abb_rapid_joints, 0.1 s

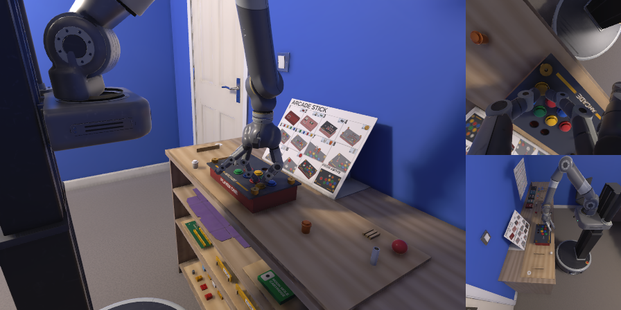R joints 22 40 12 125 -32 21 -122, 474 -77 106, 0 0 -100, -64 77 0, 8, tips 0 -18 176, 30 124 157, 0 13 178, -30 124 157. Torso joints 870. Base. Camera -5 -688 477, 49 79 -36, 85 -53 1
MoveAbsJ [21.9,40.2,12.5,124.6,-32.0,20.7,-121.8], vmax, fine, tool0;
g_MoveTo 8.0;
Set_thumb [0.0,-17.9,175.9];
Set_index [30.3,124.4,157.3];
Set_middle [0.0,13.4,178.4];
Set_ring [-30.3,124.4,157.3];
Set_torso [870.1];
Set_base [0.0,0.0,0.0];

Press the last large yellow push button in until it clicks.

MoveAbsJ [21.7,40.5,12.3,124.6,-32.0,20.4,-121.5], vmax, fine, tool0;
g_MoveTo 0.1;
Set_thumb [0.0,-14.4,174.4];
Set_index [30.3,122.3,158.8];
Set_middle [0.0,6.5,175.4];
Set_ring [-30.3,123.0,158.2];
Set_base [0.1,0.0,0.0];
